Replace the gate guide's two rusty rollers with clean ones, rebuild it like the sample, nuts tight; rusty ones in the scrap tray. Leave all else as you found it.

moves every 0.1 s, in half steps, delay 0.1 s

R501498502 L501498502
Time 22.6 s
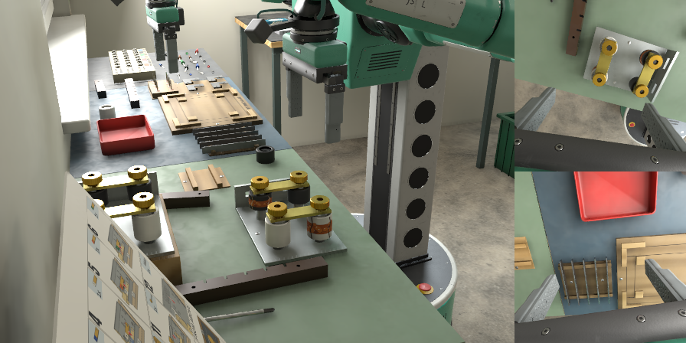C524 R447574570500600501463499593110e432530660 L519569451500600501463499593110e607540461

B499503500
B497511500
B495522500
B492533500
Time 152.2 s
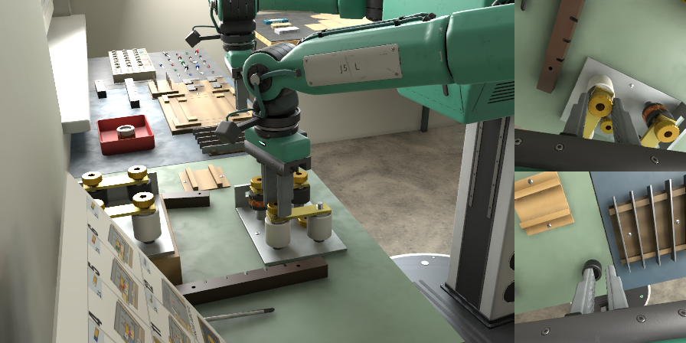C524 R489592542501600500482500598015e481542634 L505601447500600500458500591029e583526401

L502498501500618500500
L502498501500618500500e496508501
L502498501498618499500
L502498501498618499500
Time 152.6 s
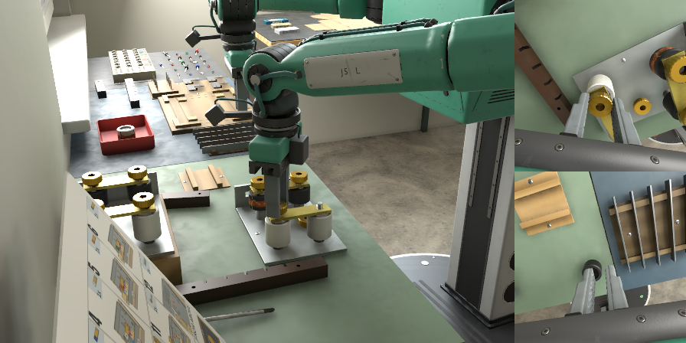C524 R489592542501600500482500598015e481542634 L505601447500600500545500589029e583527400

L502498501500618500500e496506501
L502498501500618500500
L502498501498618499500
L502498501498618499500e496508501
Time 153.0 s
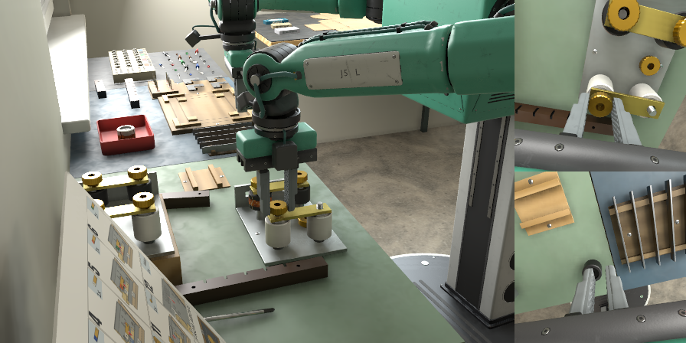C524 R489592542501600500482500598015e481542634 L505601447500600500598500520029e583529400

L502498501500618500500
L502498501500618500500e498502501
L502498501500618500500
L502498501498618499500
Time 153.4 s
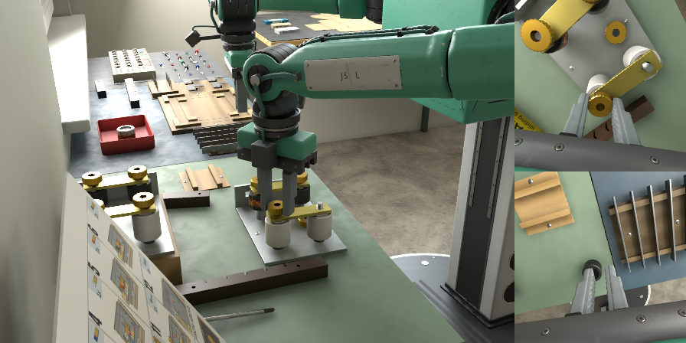C524 R489592542501600500482500598015e481542634 L505601447500600500577500436029e583530400

L502498501500618500500e496506501
L502498501500618500500
L502498501500610500500e495500503
L502498501500570500500
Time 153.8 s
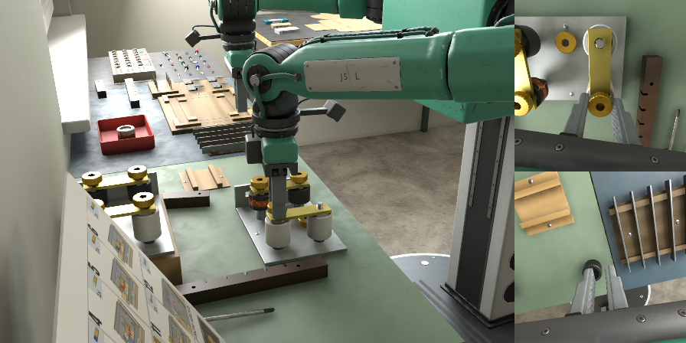C524 R489592542501600500482500598015e481542634 L505601447500600500488500401029e583532400

hold
L501498502500504500500
hold
L502498501500492500511
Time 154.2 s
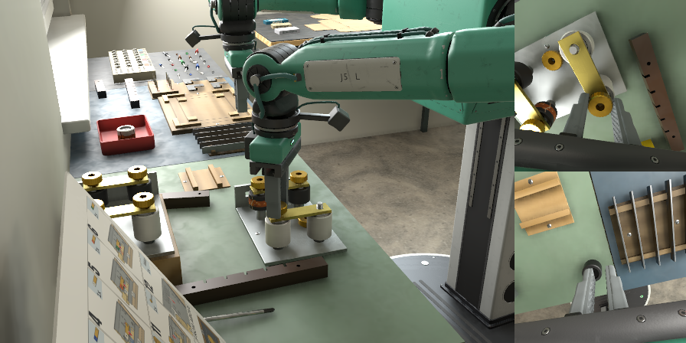C524 R489592542501600500482500598015e481542634 L505601447500600500468500405029e583532400

L502498501500450500500
L501498502499406502500
L501498502499386502500e495496503
L502498501500382500500
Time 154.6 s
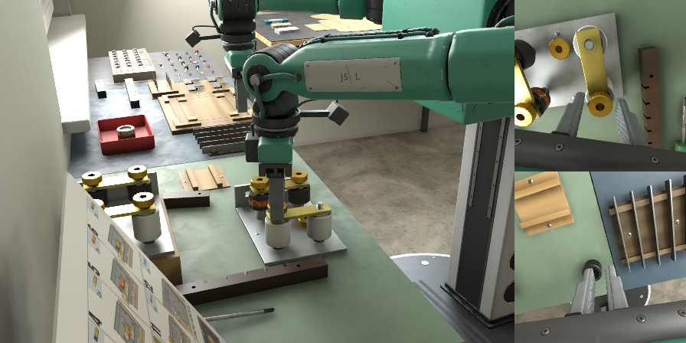C524 R489592542501600500482500598015e481542634 L505601447500600500504500400040e584532400

L500496500500380500500e495494503
L502498501500382500500
L502498501500382500500e495494503
L502498501500382500500
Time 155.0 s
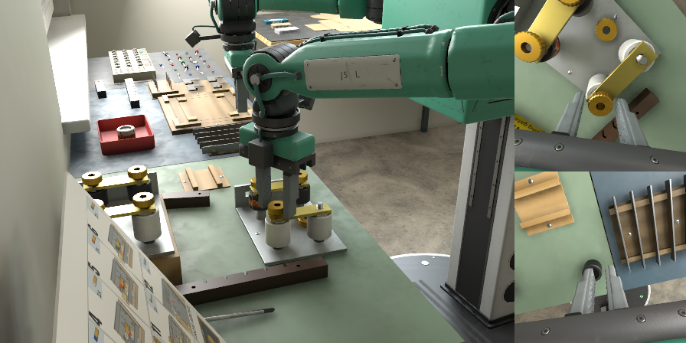C524 R489592542501600500482500598015e481542634 L505601447500600500581500441040e583531400

L501498502500382500500e494490505
L501498502500382500500
L499498502500380500500
L500498500499382502500e495494503
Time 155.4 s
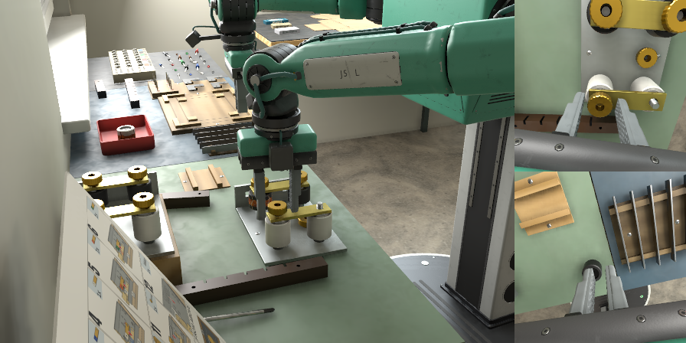C524 R489592542501600500482500598015e481542634 L505601447500600500593500537040e583529400

L502498501499382502500
L502496501500382500500e498494501
L502500501502382501500e497492503
L502498501500384500500
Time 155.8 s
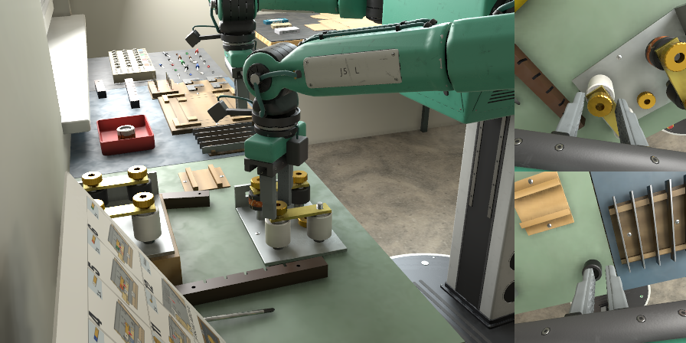C524 R489592542501600500482500598015e481542634 L505601447500600500539500592040e583528401

L503498503500382500500e494490505
L501498502499382502500
L502498501501382502500
L502498501502382501500e497492503
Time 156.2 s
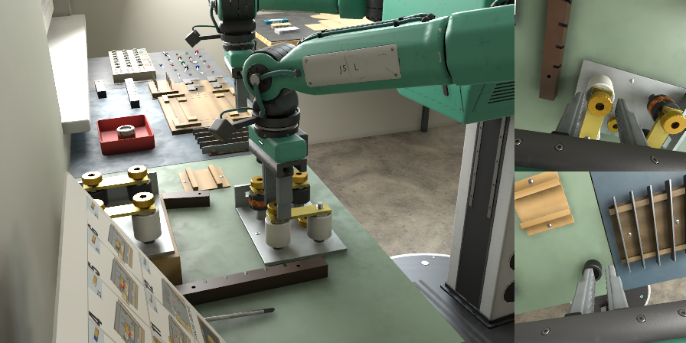C524 R489592542501600500482500598015e481542634 L505601447500600499452501588040e583525401

L502498501500382500500
L500498500500384500500
L502498501502382501500e497492503
L502498501500390500500
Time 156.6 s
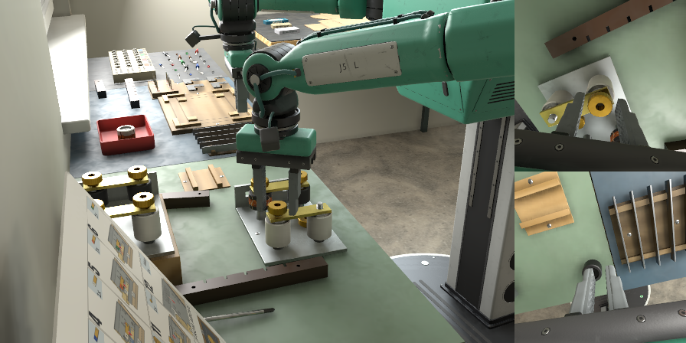C524 R489592542501600500482500598015e481542634 L505601447500600500400500507040e583523402

L501496502499432502500
L501498502499474502500
L502498501500496500500
hold
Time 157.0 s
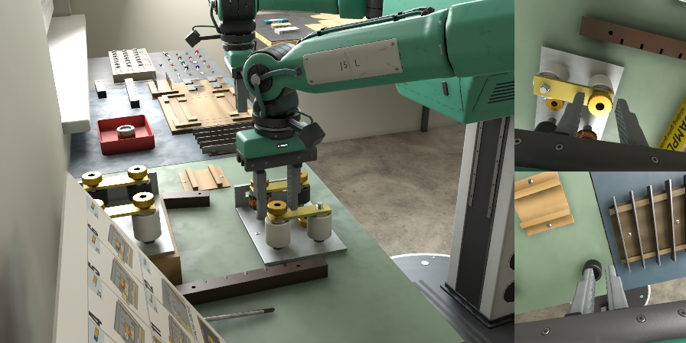C524 R489592542501600500482500598015e481542634 L505601447500600500406500465040e583522402

L502498501500510500481
L501498502500550500500
L501498502500594500500e496506501
L501498502500614500500
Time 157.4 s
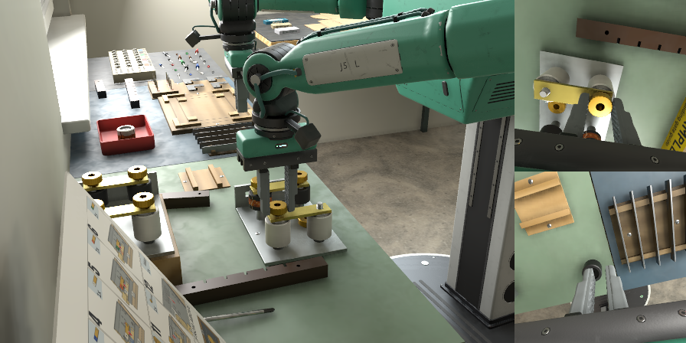C524 R489592542501600500482500598015e481542634 L505601447500600500402500481029e583523402

L501498502500618500492e496512499
L501498502500620500500
L501498502498620499500e496506501
L502498501498618499500
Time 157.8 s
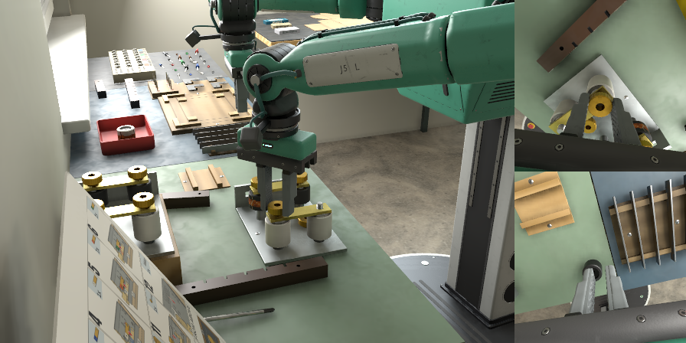C524 R489592542501600500482500598015e481542634 L505601447500600500423500564029e583525401

L502498501500618500500
L502498501498618499500e496506501
L502498501498618499500
L502498501498618499500
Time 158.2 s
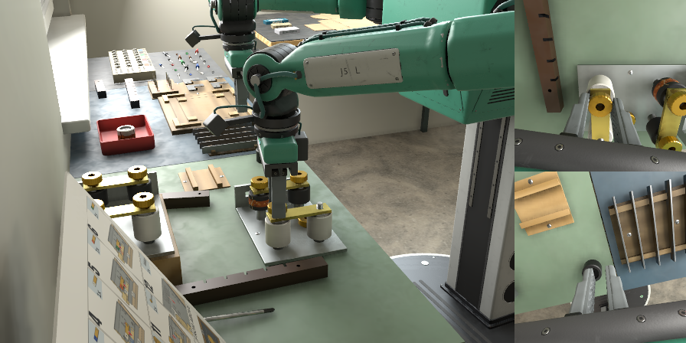C524 R489592542501600500482500598015e481542634 L505601447500600500502500600029e583527401

L502498501498618499500e496506501
L502498501498620499500
L502498501498618499500e496506501
L502498501498618499500
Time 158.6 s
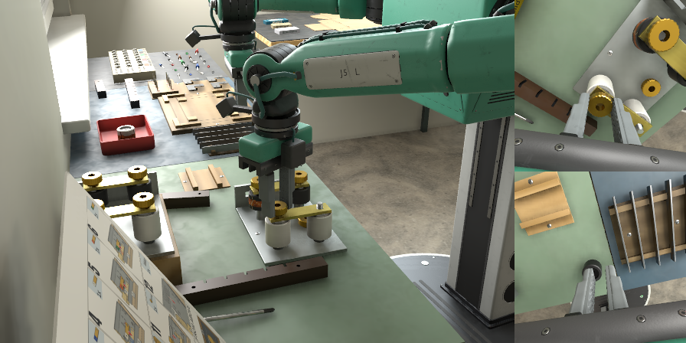C524 R489592542501600500482500598015e481542634 L505601447500600500579500561029e583529400

L502498501500620500500e496506501
L502498501500618500500
L502498501498616499500e496506501
L502498501500618500500
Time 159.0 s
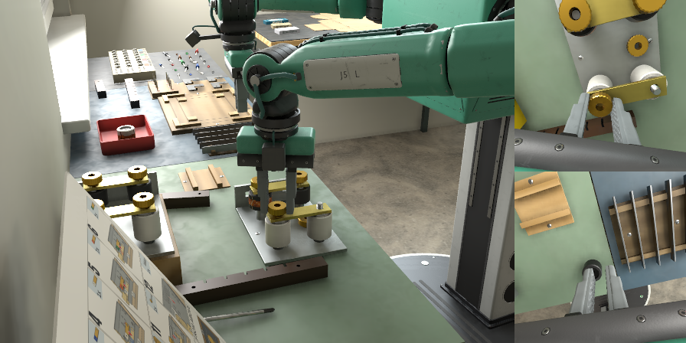C524 R489592542501600500482500598015e481542634 L505601447500600500597500475029e583530400

L502498501500620500500e495502503
L500498500498618499500
L500498500500616500500
L500498500500616500500e498506499
